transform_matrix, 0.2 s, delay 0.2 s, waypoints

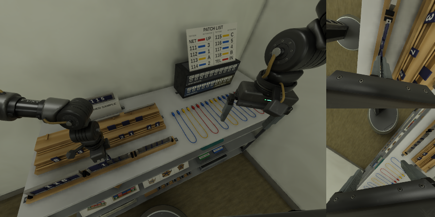R 350 -263 405, 0 0 -100, 30 95 0, 110. L 394 250 120, 0 0 -100, 94 34 0, 4. Camera 130 -5 710, 68 -4 -73, -6 -100 0
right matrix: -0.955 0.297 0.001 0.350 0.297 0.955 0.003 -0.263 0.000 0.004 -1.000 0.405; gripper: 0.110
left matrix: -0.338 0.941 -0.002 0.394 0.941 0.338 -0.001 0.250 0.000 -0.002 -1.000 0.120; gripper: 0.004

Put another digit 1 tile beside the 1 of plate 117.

right matrix: -0.955 0.297 0.001 0.349 0.297 0.955 0.003 -0.263 0.000 0.003 -1.000 0.405
left matrix: -0.340 0.941 -0.002 0.394 0.941 0.340 0.003 0.250 0.004 -0.001 -1.000 0.111; gripper: 0.000
